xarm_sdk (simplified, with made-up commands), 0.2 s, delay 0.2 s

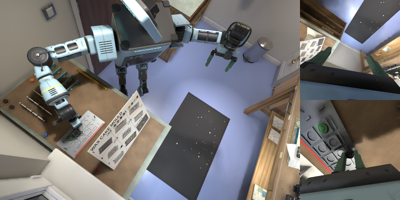R 392 -519 901, 0 1 -100, -93 -38 0, 24. L 403 325 1279, 29 -17 -94, 51 86 0, 110. Base. Camera 746 -341 1974, -32 28 -90, 32 93 18
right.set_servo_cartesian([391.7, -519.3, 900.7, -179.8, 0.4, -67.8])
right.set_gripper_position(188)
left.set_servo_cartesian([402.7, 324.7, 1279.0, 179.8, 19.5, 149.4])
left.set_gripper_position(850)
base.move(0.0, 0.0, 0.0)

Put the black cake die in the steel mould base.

right.set_servo_cartesian([418.9, -505.5, 900.0, -179.6, 0.4, -67.8])
right.set_gripper_position(108)
left.set_servo_cartesian([402.4, 324.8, 1279.1, 179.8, 19.6, 149.4])
base.move(-0.1, 0.0, 0.0)
